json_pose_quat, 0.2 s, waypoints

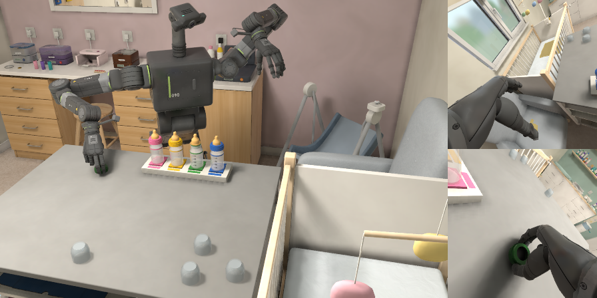R 359 -409 17, 0 0 -100, 100 -3 0, 47, tips 15 16 124, 24 77 125, 7 78 125, -10 40 63, -21 39 57. L 399 287 347, 17 4 -98, -96 -20 -18, 96, tips 15 12 123, 21 -106 124, 4 -106 125, -13 -107 122, -28 -104 102. Base. Camera 1853 -320 848, -85 24 -47, 29 96 -2
{"right": {"position": [0.359, -0.409, 0.017], "rotation": [0.001, 0.716, 0.698, -0.001], "gripper": 0.047, "thumb": [0.015, 0.016, 0.124], "index": [0.024, 0.077, 0.125], "middle": [0.007, 0.078, 0.125], "ring": [-0.010, 0.040, 0.063], "little": [-0.021, 0.039, 0.057]}, "left": {"position": [0.399, 0.287, 0.347], "rotation": [0.068, -0.774, 0.627, -0.055], "gripper": 0.096, "thumb": [0.015, 0.012, 0.123], "index": [0.021, -0.106, 0.124], "middle": [0.004, -0.106, 0.125], "ring": [-0.013, -0.107, 0.122], "little": [-0.028, -0.104, 0.102]}, "base": [0.000, 0.000, 0.000]}

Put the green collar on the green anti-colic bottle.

{"right": {"position": [0.372, -0.397, 0.034], "rotation": [0.001, 0.681, 0.732, 0.000], "gripper": 0.032, "thumb": [0.017, 0.040, 0.119], "index": [0.023, 0.064, 0.124], "middle": [0.006, 0.066, 0.122], "ring": [-0.010, 0.040, 0.061], "little": [-0.020, 0.039, 0.055]}}
